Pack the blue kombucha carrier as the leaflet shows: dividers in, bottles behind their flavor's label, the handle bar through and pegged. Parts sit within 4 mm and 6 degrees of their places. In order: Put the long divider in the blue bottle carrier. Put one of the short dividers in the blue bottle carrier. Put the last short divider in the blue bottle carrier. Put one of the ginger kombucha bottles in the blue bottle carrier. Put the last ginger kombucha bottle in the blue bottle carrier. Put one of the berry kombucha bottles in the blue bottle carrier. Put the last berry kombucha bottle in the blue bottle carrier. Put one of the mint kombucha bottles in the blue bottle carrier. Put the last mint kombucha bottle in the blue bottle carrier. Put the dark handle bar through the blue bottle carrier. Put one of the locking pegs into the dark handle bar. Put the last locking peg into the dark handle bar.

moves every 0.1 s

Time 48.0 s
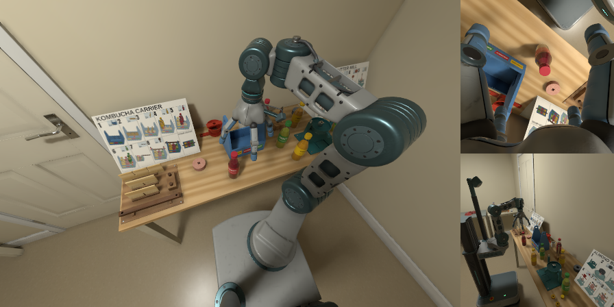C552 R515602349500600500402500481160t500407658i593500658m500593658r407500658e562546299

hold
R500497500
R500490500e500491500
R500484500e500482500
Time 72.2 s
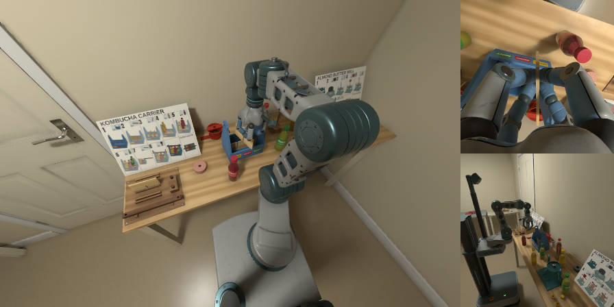C552 R521621370499600499402500518007t500488657i514500657m500514656r488500657e544546302

R501537541501513499500
R490540537501511499500
R482540532502510500500
R479534524502508500500
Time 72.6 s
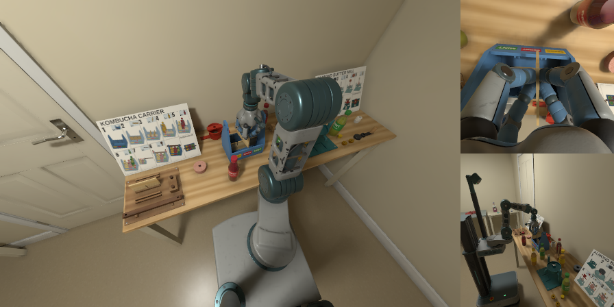C552 R519637385500600499406500535007t500488657i514500657m500514656r488500657e537546320

R481525516501506500500
R487515509501503500500
hold
R498501500
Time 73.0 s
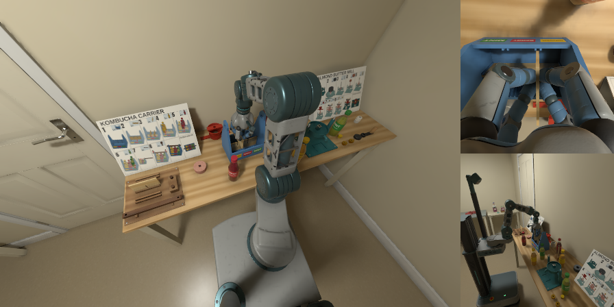C552 R513644389500600499408500540007t500488657i514500657m500514656r488500657e532548327

hold
Ri482499490m501485491r516499490
Ri482499490m501485491r516499490
R500503500501500500500i482499490m501485491r516499490
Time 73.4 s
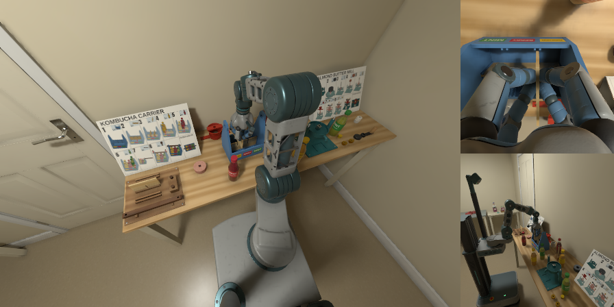C552 R513644389500600500408500540007t500488657i514500657m500514656r488500657e532548327

R500506499501501500500i483499490m501485491r516499491
R500507499i483499490m501485491r516499491
R500507499i483499490m501485491r516499491
R500509499i483499490m501485491r516499491
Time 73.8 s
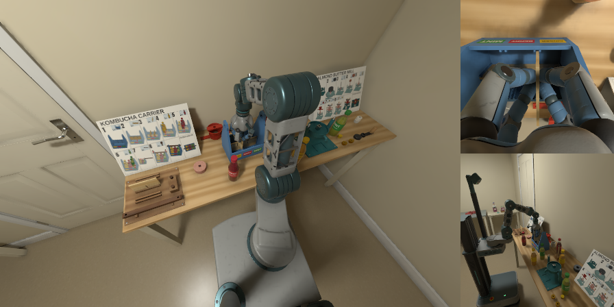C552 R513647389500600501409500540007t500488657i514500657m500514656r488500656e532548328

R500509500i483499490m501485491r516499491
R500505501i482499490m501485491r516499491
Ri482498490m501485492r516498491
Ri482498490m501485492r516498491
Ri482498490m501485492r516498491
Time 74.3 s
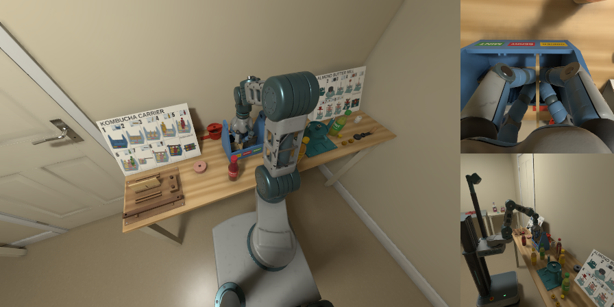C552 R513649389500600501409499540007t500488657i514500657m500514656r488500656e532548329

Ri482498490m501485492r516498491
R500498501i482498490m502485492r516498491
R500493501i482498490m502485492r516498491
R500490501i482498490m502485492r516498491
R500488500i482498490m502485491r516498491
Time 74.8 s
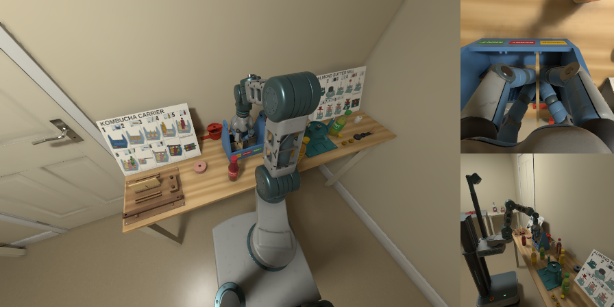C552 R513647389500600501409499540007t500488657i514500657m500514656r488500656e532548328

R500491500i482498490m502485491r516498491
Ri482498490m502485492r516498492
R500499500i482498490m502485492r516498491
Ri482498490m502485492r516498491
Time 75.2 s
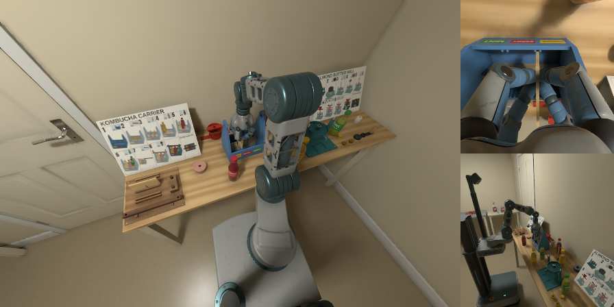C552 R513644389500600501409500540007t500488657i514500657m500514656r488500657e532548327

Ri482498490m502485492r516498491
Ri482498490m502485492r516498491
R499502501499501499500i482498490m502485492r516498491
R499504502497501499500i482498490m502485492r516498491
R499506503497501499500i482498490m502485492r516498491
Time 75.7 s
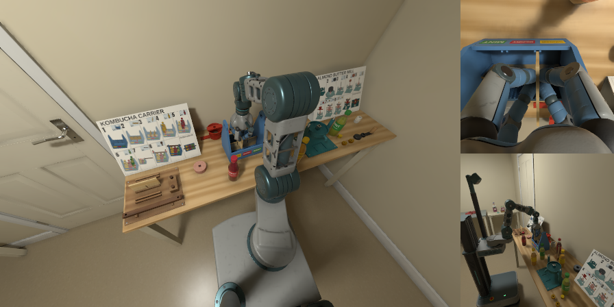C552 R513645390501600499409501541007t500488657i514500657m500514656r488500657e532548328

R500508501498500499500i482498490m502485492r516498491
R500508500499500499500i482498490m502485492r516498491
R499508500i482498490m502485492r516498491
Ri482498490m502485492r516498491
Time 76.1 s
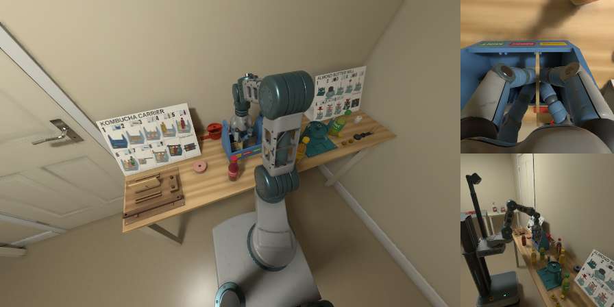C552 R513649390502600497409503542007t500488657i514500657m500514656r488500657e530549331

Ri482498490m502485492r516498491
Ri482498490m502485492r516498491
R500500500i482498490m502485492r516498491
Ri482498490m502485492r516498491
R500506500i482498490m502485492r516498491
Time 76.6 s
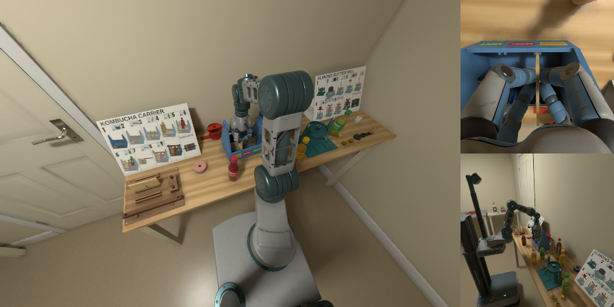C552 R513649390502600497409503542007t500488657i514500657m500514656r488500657e530549331

R500515500i482498490m502485492r516498491
R500523500i482498490m502485492r516498491
R500526500i482498490m502485492r516498491
R500525499i482498490m502485492r516498491
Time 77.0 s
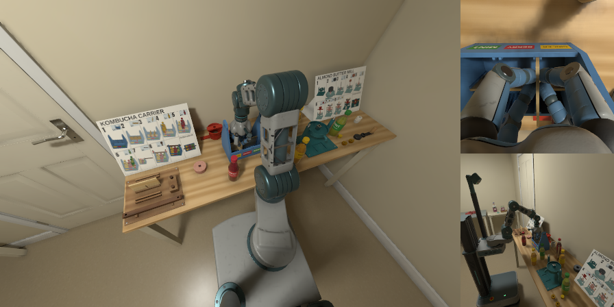C552 R513657390502600496409503542007t500488657i514500657m500514656r488500657e529551336

R500522499i482498490m502485492r516498491
R500515500i482498490m502485492r516498491
R500507500i482498490m502485492r516498491
Rt501510495i482498490m502485492r516498491
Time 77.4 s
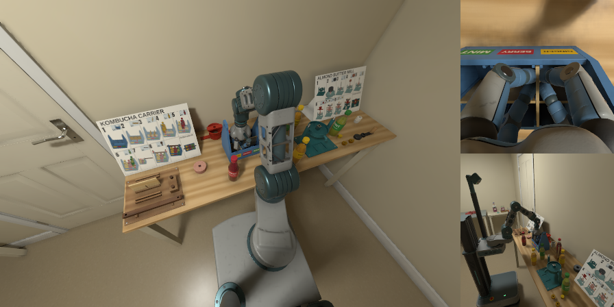C552 R513664390502600497409503541007t500488657i514500657m500514656r488500657e528553339

Ri482498490m502485492r516498492
Ri482498490m502485492r516498492
Rt500508496i486498493m502489494r512498494
Rt500503499i495499498m501496498r504499498
Rt500499500i501500500m500501500r499500500
Rt500497500i503500500m500503500r497500500
Rt500495500i505500500m500505500r495500500
Rt500492499i507500499m500508500r492500499
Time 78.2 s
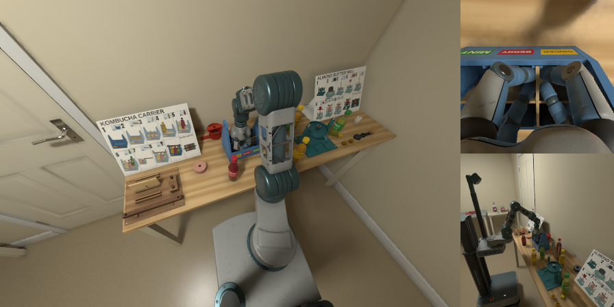C552 R513664390502600497409503542014t500484657i517500657m500517657r485500657e528553339

Rt500492500i507500500m500508501r492500500
Rt500496500i503500500m500502501r495500500
R500498500r499500501
R501489500t500501500i497500499m500496499r504500499
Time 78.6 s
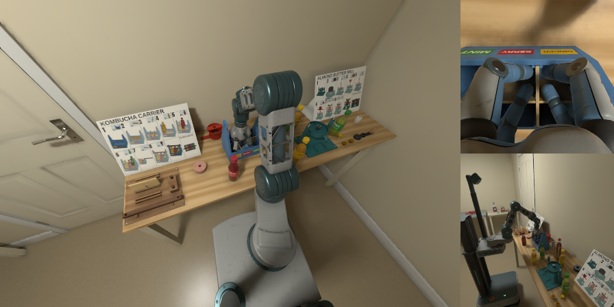C552 R513664390502600497409503541025t500478657i522500657m500522657r478500657e528552339

R502478499500501500500t500505498i492500496m500493496r509500496
R507472495500505500500t500500501i500500501m500500501r499500500
R512470489500509500500t500499501i502500501m500502501r497500501
R516465482500512500500
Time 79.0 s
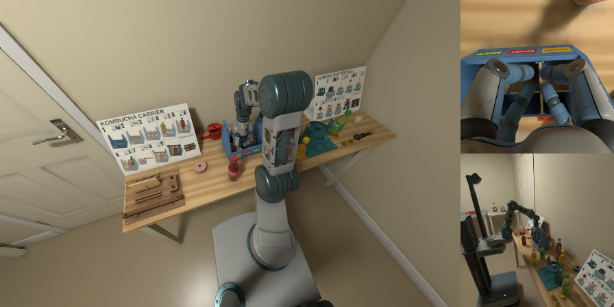C552 R515653388502600497412503547022t500479657i520500657m500520657r481500656e531549331

R515461475500514500500i502500501
R509459470500515500500
R501461467500516500500
R491466465499517499500
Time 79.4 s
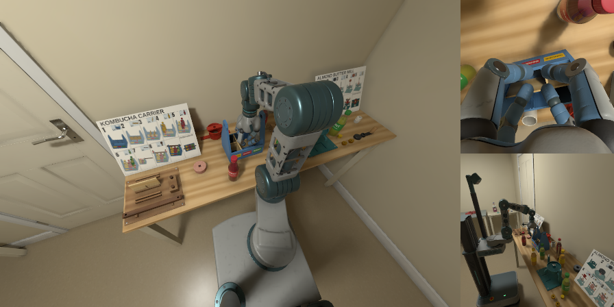C552 R519636376501600498424502565024t500479658i522500658m500522657r479500657e537546312

R482471463499517499500t500498500i502500500m500502500r498500500
R472477464499518500500
R464483465499518500500
R459489467499517500500
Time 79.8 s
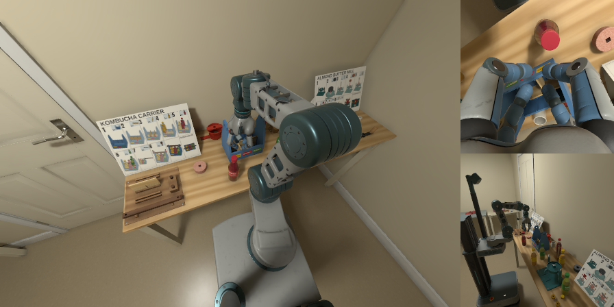C552 R508626361501600498444502583027t500477658i523500658m500523657r477500657e536547297

R455494469499516500500
R453498472499515500500
R452501474500515500500
R451503476500514500500
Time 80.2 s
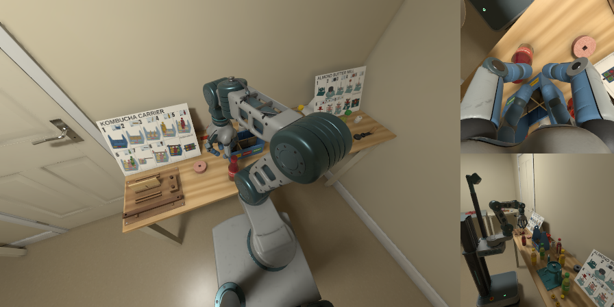C552 R489625348501600499464502593028t500477658i523500658m500524657r477500657e531549292

R450505478500513501500
R450507480500512501500
R449509481500512501500
R449510483500512501500
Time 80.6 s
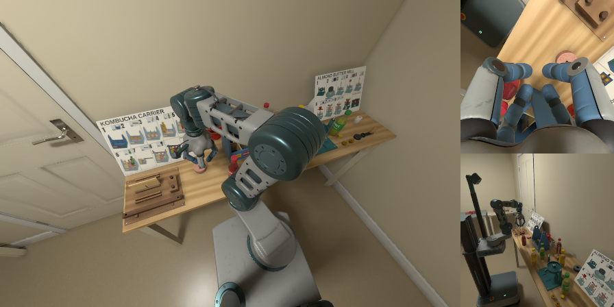C552 R468627340501600499482501598028t500477658i523500658m500524657r477500657e521547294

R449512485500511501500
R449513487500511501500
R449514488500511501500
R449514489500511501500
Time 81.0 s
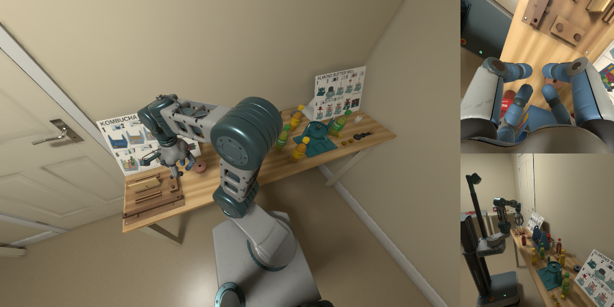C552 R447633334501600499499501600028t500477658i523500658m500524657r477500657e504546298

R449515490501510501500
R449516492501510501500
R449518494501510501500
R449519497500510501500
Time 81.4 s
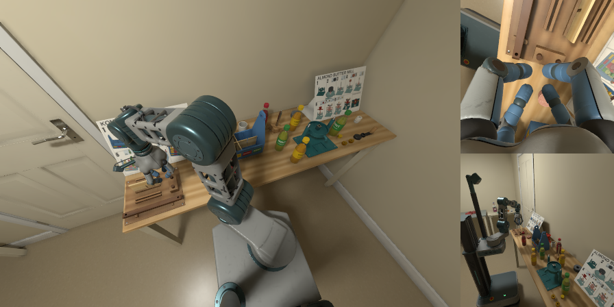C552 R425640330501600499515501599028t500477658i523500658m500524657r477500657e485548301

R449519499500510501500
R449520501501511501500
R450521502501511501500
R452521504501510501500
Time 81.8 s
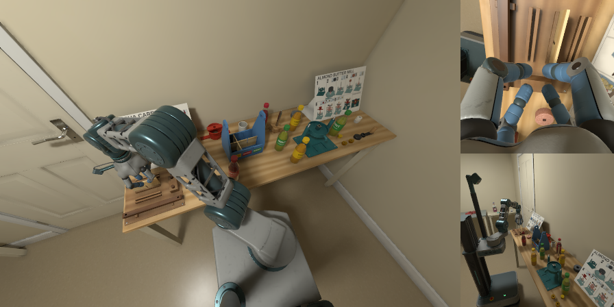C552 R404648329501600499530500595028t500477658i523500658m500524657r477500657e465556304

R456520506501510501500
R465516506501508501500
R475512505501505502500
R488506504
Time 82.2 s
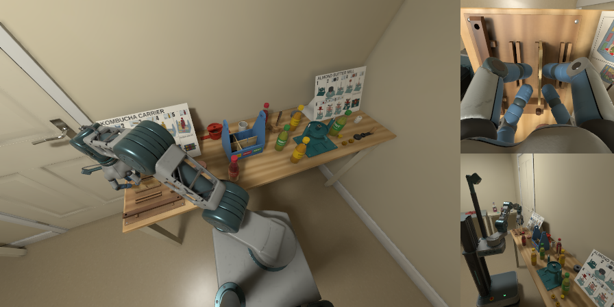C552 R389655331501600500541500591028t500477658i523500658m500524657r477500657e452567306

R497502502500501501500
hold
hold
hold
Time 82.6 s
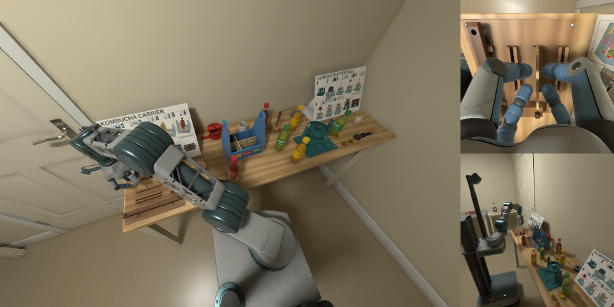C552 R388655331500600500542500591028t500477658i523500658m500524657r477500657e451567306

R500509501
R500518501
R499522500
R499519500
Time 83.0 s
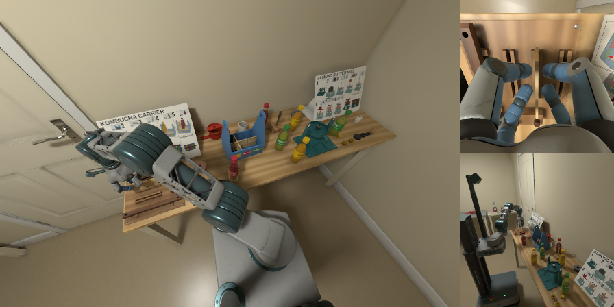C552 R388663332500600500542500591028t500477658i523500658m500524657r477500657e450569307

R500511500
hold
hold
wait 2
Rt500505500i495500500m500495500r504500500
